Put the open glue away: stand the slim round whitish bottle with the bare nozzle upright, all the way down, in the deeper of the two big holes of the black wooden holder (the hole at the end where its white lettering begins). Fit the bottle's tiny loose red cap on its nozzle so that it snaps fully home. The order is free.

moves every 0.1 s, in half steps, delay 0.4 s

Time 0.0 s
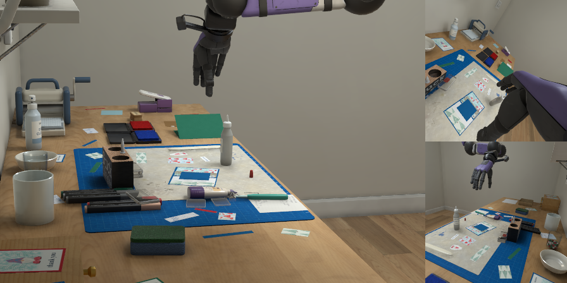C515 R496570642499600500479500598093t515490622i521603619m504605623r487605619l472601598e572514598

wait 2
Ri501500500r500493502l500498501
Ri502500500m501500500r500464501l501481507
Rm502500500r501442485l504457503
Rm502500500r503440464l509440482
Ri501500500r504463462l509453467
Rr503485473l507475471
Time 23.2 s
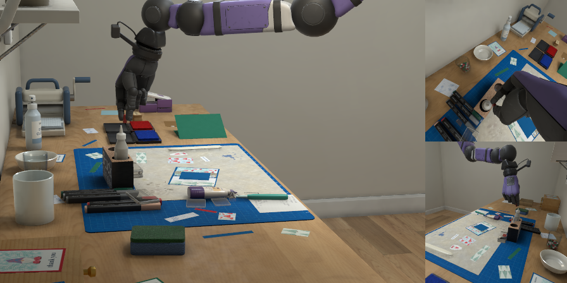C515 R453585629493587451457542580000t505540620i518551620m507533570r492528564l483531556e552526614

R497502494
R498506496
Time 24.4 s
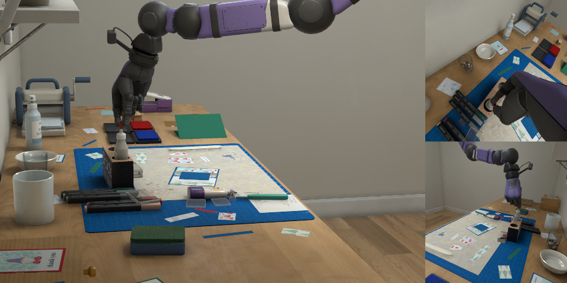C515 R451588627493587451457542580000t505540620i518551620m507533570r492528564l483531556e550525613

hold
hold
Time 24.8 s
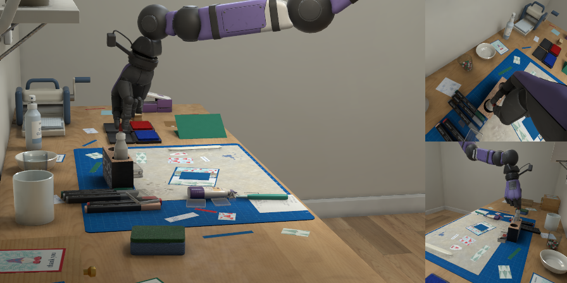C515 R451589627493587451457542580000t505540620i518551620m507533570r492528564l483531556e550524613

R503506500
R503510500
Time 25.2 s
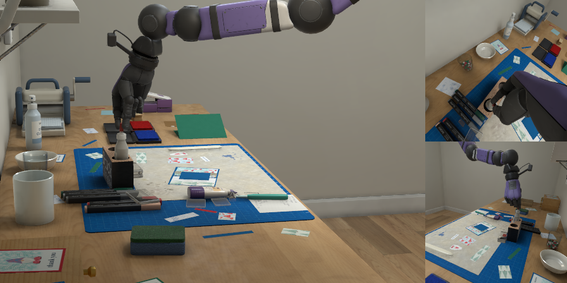C515 R451589627493587451457542580000t506540620i518552620m507533570r492528564l483531556e550525613

R510518498
R507516498i507472482
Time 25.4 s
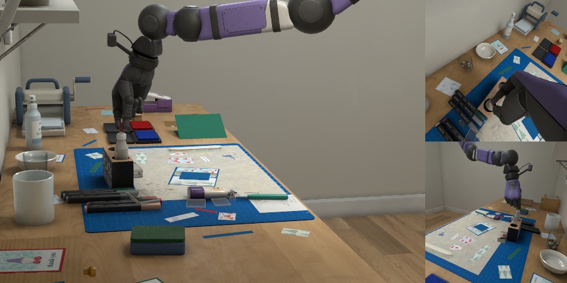C515 R451589627493587451457542580000t506540620i518551620m507533570r492528564l483531556e550525613

Rt508511498i500499500m500500506r499501503l500500505
Rt508523489i503489490m500500504r499501501l501500504
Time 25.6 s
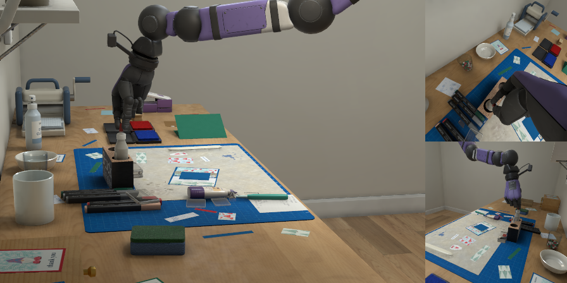C515 R451590627493587451457542580000t505540620i518550619m507533570r492528564l483531556e551525613

Rt508524487m499500503r500501499l501500502
Rt507513496i500500499m499499503r500500498l501500501
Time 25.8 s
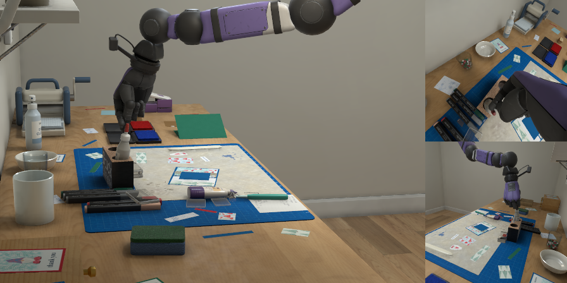C515 R452592627494587451457542580000t512556612i521531610m507533570r492528564l483531556e551525613

Rt508523488i501495497r500500499
R500502500t510528483i502491493m500499502r500500498l500500501
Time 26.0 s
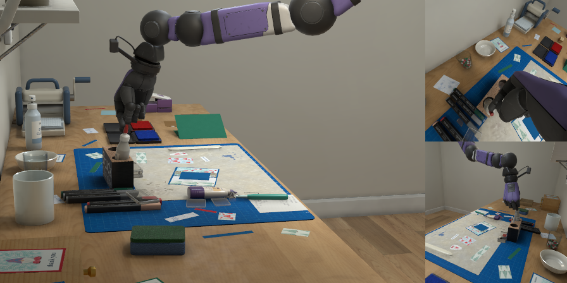C515 R452592627493587451457542580000t511553615i521533612m508533570r492529566l483531558e551526613

R501504499t508520490i501498498m500499500r500500497l500500499
R503506500t508521488i503493494m500499498r500500496l500500496
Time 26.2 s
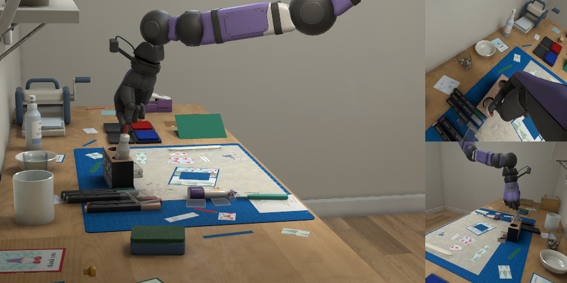C515 R452592627493587451457542580000t511552616i522529608m507534571r492529567l483531559e551526613

R503508500t506515494i501502500
R503508500t505507498i500509505r500499497l501500497
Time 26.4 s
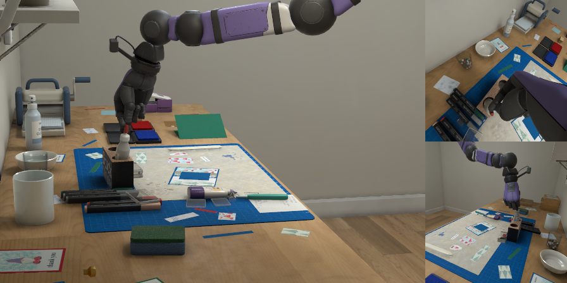C515 R452592627493587451457542580000t511552617i521532611m507534571r492529567l483531559e551526613

R504508498t504498503i498517509m500499497r500499497l501499498
Rt504495503i500518510r500500499l501500500
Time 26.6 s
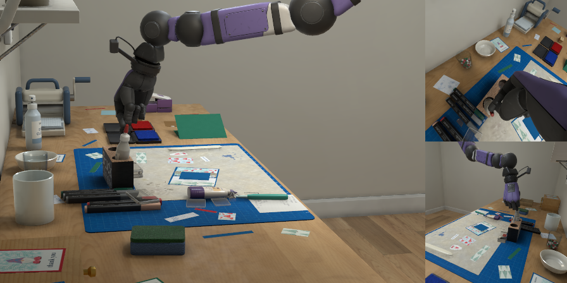C515 R452593627493587451457542580000t511553616i522531609m507534571r492529566l483531558e551526613

Rt504497502m500500499r499501501l501500504
R500502500t504500501i500510505m500500503r499501505l500500508
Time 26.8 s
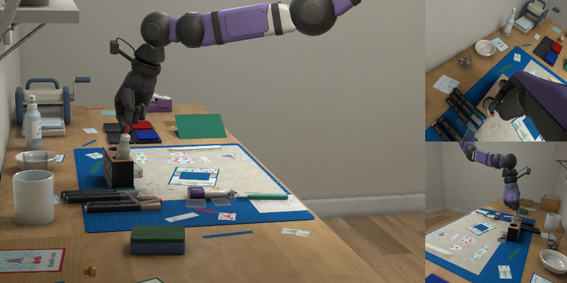C515 R452594627493587451457542580000t511552616i521531609m506534571r492529563l483531555e551526613

Rm500501506r499501507l500500509
Rt505500501i499510504m500501508r500501506l500501508
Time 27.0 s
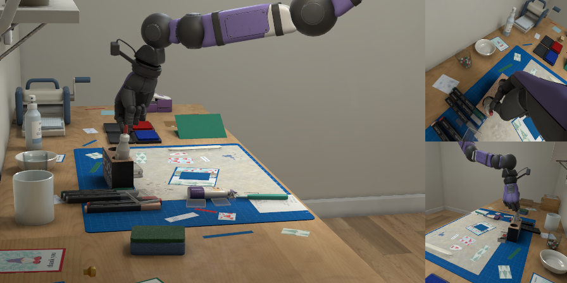C515 R453594627493587451457542580000t510550618i520537613m506534571r492528562l483531554e552526613

Rm500501509r500501505l500501507
R500496508i499510505m500501510r500501503
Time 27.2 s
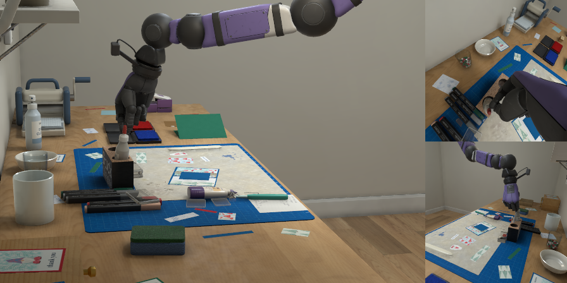C515 R453594627493587451457542580000t509548618i520538614m506534571r492529564l483531556e552526613

R498490520t506501501m500501510r500500502l500501504
R497484527t506502501i499508504
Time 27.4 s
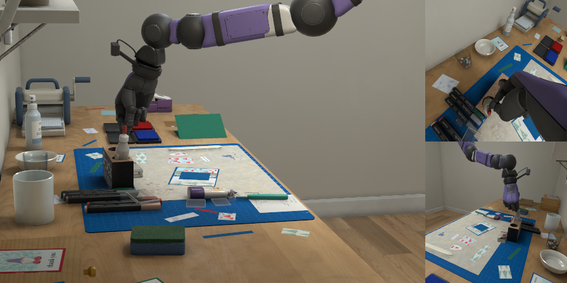C515 R453594627493587451457542580000t509548619i520538614m506534572r492529569l483531561e552526613

R496480526503500500500i498508504m500500510
R500474518511498502500t506500501i498510504m500500511r499500500
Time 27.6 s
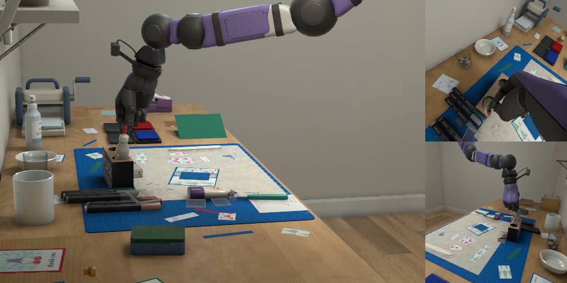C515 R453594627493587451457542580000t509548619i520538614m506535573r492530573l483531565e552526613

R503468511520494507500t507498502i498512505r499500501l500500502
R511462499529492510500t507499502m500501512
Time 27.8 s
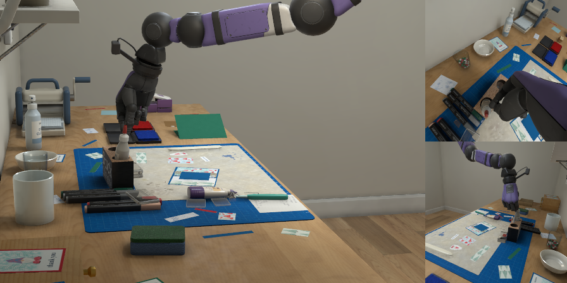C515 R453593629493587451457542580000t509548619i520539615m507535573r492530574l482532567e551526614

R515456498533490511500m500499510r500501501
R512460492536490511500t506495502i497515506m500499510l501501502
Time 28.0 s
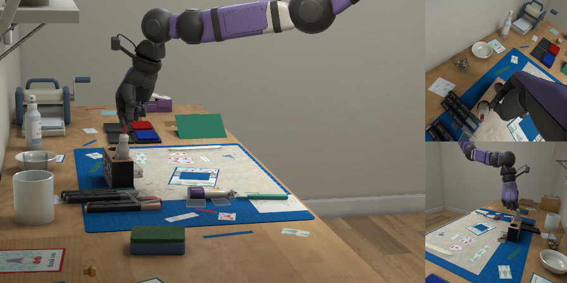C515 R452591632493588452457541581000t509547620i520539615m507535573r492530575l482532567e551525615

R514472494536490511500t506486502i497523507m500500510r500501501
R512482489537490512500t506480502i497530507r500500501
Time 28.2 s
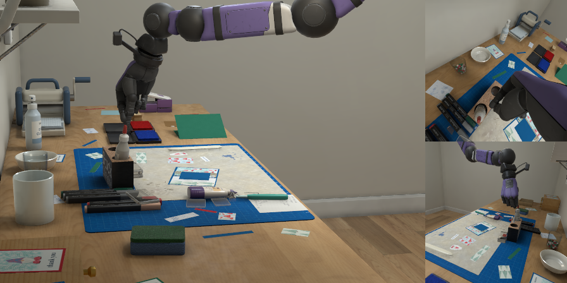C515 R453588633492591459454533582000t509547620i520539615m507535573r491530576l482532568e552527612

R512484489537490512500t505481502i497528506m499500509l500500501
R514486488537490512500t502490500m499502506
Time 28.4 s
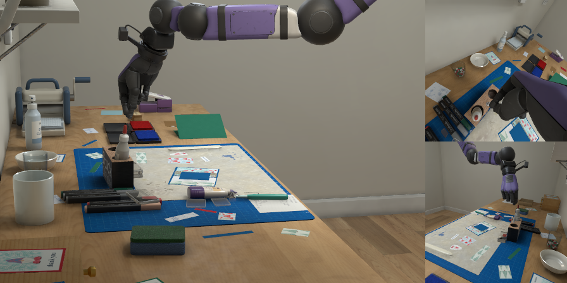C515 R454583633489594469450522584000t509546620i520540615m507535574r491531577l482532569e554530608

R512484489536490511500
R512486489533492511500m500501503
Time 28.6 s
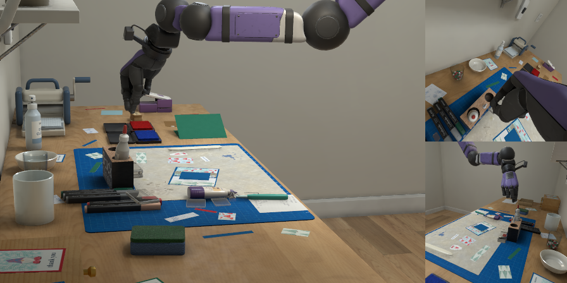C515 R455581632486597480447509584000t510539621i518551620m507534578r491532578l482532570e556532604

R509486490530492511500i499500500
R508490491525494509500t501500500
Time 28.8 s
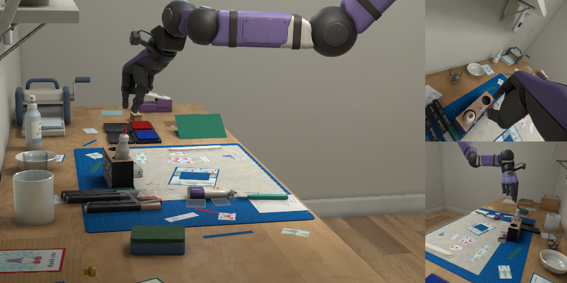C515 R456579632482598492443496582009t514527622i516568623m506535583r491531578l482532570e559535600

R508494494517494505500
R503496497510496504500
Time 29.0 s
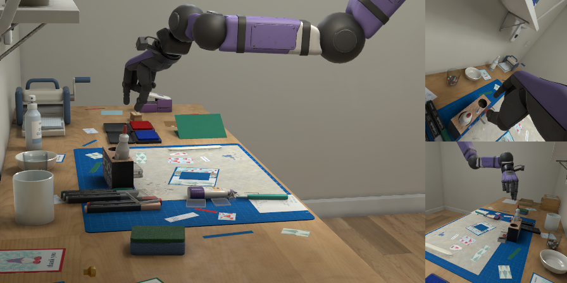C515 R458578631478598504441484579013t514525622i516570623m506536586r491531578l482532570e563537597

hold
hold
